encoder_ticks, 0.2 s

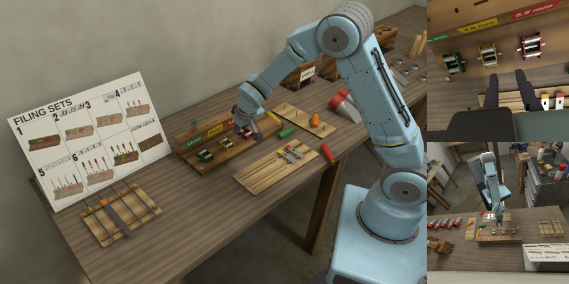R joints 5 29 -10 116 -3 18 9, 559 -125 103, 31 -15 -94, -46 -89 -1, 28. Torso joints 478. Camera 260 765 819, 31 -71 -63, -92 -39 -1
2100,2383,1933,3363,2010,2255,2154,28,478

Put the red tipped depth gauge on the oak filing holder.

2185,2392,1988,3343,1995,2385,2062,28,478
